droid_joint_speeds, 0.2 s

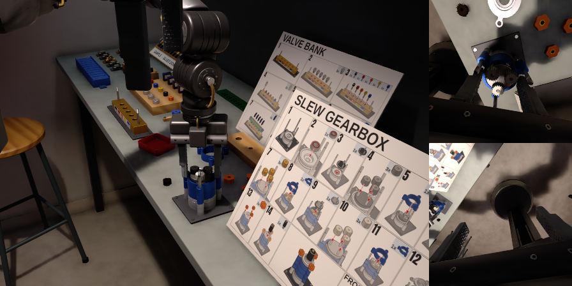R joints 141 6 -97 110 -68 47 -145, 367 -19 444, 0 0 -100, -25 -97 0, 110. L joints 97 54 -118 119 -68 -8 54, 422 366 86, 0 0 -100, 99 -14 0, 56. Torso joints 783. Camera 385 -447 567, 7 89 -46, 100 -9 -1

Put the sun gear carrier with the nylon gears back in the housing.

[0.00, 0.01, 0.00, 0.01, 0.00, 0.00, 0.01, 0.00, 0.26, 0.06, 0.10, 0.17, -0.23, 0.21, 0.13, 0.49, 0.000]
